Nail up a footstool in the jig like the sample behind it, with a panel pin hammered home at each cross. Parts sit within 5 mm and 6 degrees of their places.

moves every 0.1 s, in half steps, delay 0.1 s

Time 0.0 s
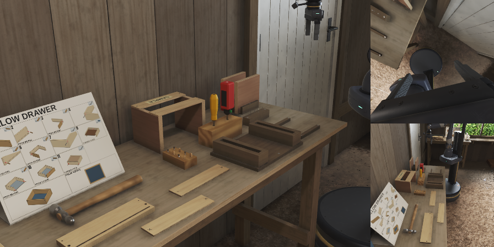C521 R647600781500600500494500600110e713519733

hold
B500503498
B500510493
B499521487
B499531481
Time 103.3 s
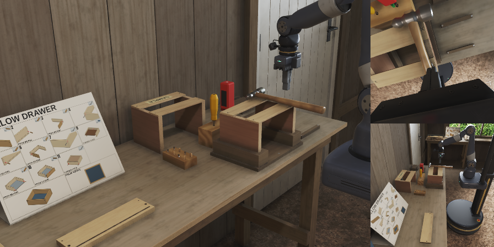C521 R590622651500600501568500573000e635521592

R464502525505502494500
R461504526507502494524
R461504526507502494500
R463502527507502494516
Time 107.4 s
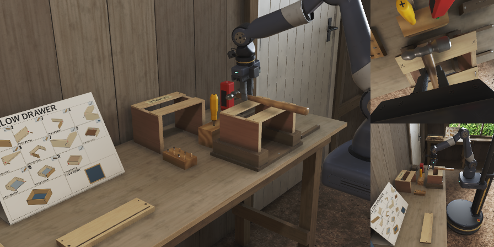C521 R551626635507599508568490573024e613528594

R461502457499498502500
R482498478
R496496494
hold
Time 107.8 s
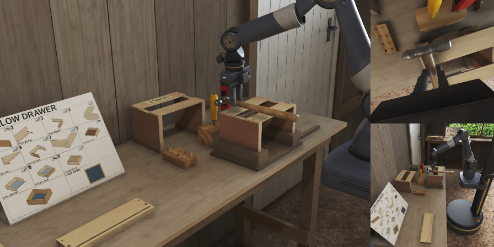C521 R542627625506600507567491573024e608530592

hold
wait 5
R504496502
hold
hold
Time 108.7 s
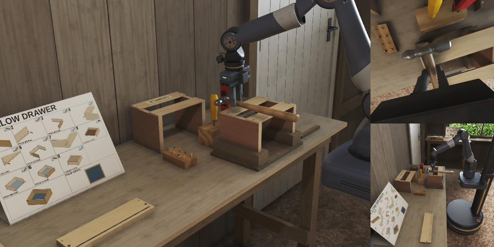C521 R542627626506600507567491573024e608530592

hold
R504508502
R505522503501500503500
R504524502
R502516501
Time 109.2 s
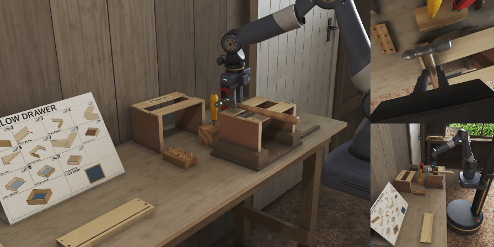C521 R542630626505600507567491573024e608530593

R503510499
R503506499
R502502501
hold
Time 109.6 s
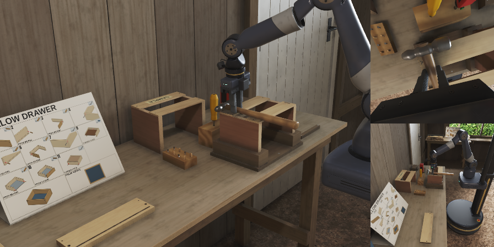C521 R542633626505600507567491573024e606531593

hold
hold
hold
R504502500500500500515
hold
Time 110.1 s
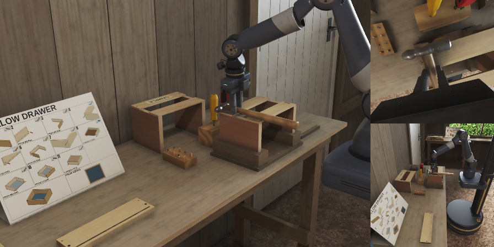C521 R542633626505600507567491573023e606531593

R502500501
hold
hold
hold
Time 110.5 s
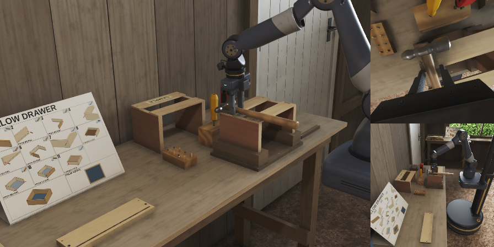C521 R542634626505600507567491573039e606531593

R504474500
R510450502498500499500
R533446514488500492497
R559458526479502483500
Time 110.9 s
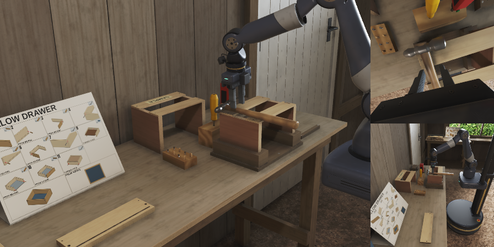C521 R544627627506600506567492574039e609530592

R574468535475502477500
R579478538472502476496
R582488537472502476500
R584492538473502474497
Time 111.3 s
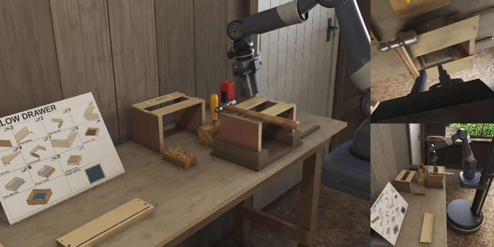C521 R559621634522597486567495574032e611530598

R584496538473502474500
R581500539472502476500
R581508539472502476500
R580514536473502474496
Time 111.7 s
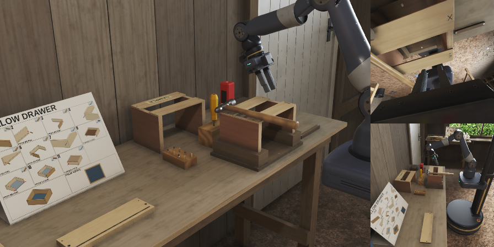C521 R577621643539586466568498574029e611534608

R571520532475502477500
R558526527480502482500
R534534516487500490500
R514536504
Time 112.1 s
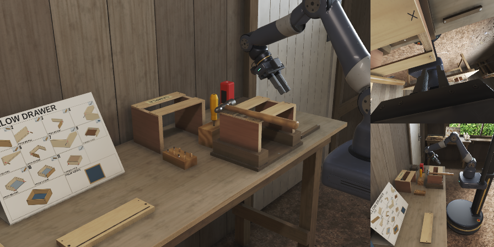C521 R591626650550572452569501573025e609541621

R503522499501500498500
hold
R501500498
hold
hold
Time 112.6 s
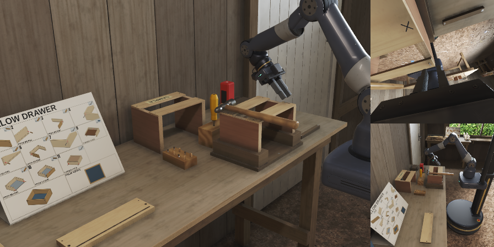C521 R592630650551571452569500573025e608544623

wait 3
R501508498500500500491
R500516496500500500490
R500516496
R501512498
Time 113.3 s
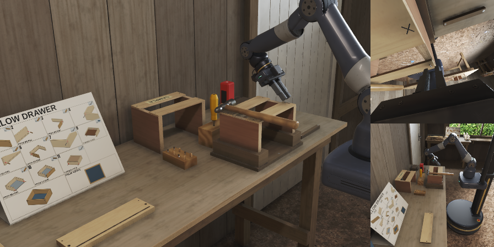C521 R591632650551571452569500573015e607544624

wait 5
R503500499
R503502499
hold
hold
R501500498
hold
hold
R503498499500500500486
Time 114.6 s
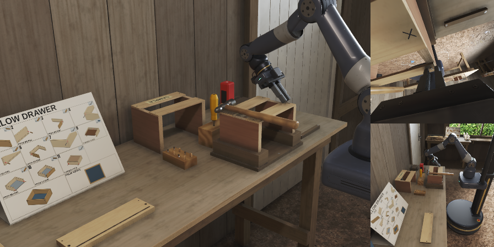C521 R591634649551571452569500573014e607545624

hold
hold
hold
hold
